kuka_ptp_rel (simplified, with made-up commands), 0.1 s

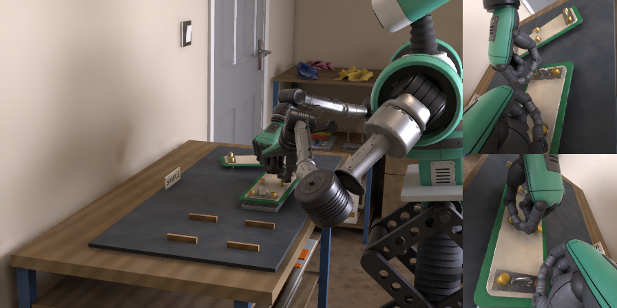R joints 41 49 -40 118 72 -70 -19, 435 -102 45, 1 0 -100, 38 92 1, 0, tips 17 40 103, 20 52 104, 7 44 64, -10 43 56, -22 41 51. L joints 46 39 -57 130 41 -74 23, 380 0 46, 2 -1 -100, -64 77 -2, 0, tips 17 -41 103, 20 -52 105, 6 -45 64, -10 -42 57, -22 -41 51. Torso joints 230. Base. Camera -3 1742 600, 28 -92 -26, -96 -29 1

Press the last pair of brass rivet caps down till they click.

R: PTP_REL {A1 0.06, A2 -0.03, A3 -0.01, A4 -0.04, A5 0.02, A6 -0.04, A7 0.00}
R: SET_thumb({thumb_x 1.8, thumb_y 7.2, thumb_z -6.7})
R: SET_index({index_x 2.0, index_y -5.9, index_z -5.7})
L: PTP_REL {A1 -0.06, A2 0.01, A3 -0.04, A4 0.01, A5 -0.07, A6 0.04, A7 0.01}
L: GRIP(0.2)
L: SET_thumb({thumb_x 0.5, thumb_y -2.3, thumb_z -2.4})
L: SET_index({index_x 0.6, index_y 2.1, index_z -2.4})
L: SET_ring({ring_x -0.9, ring_y -0.1, ring_z -1.4})
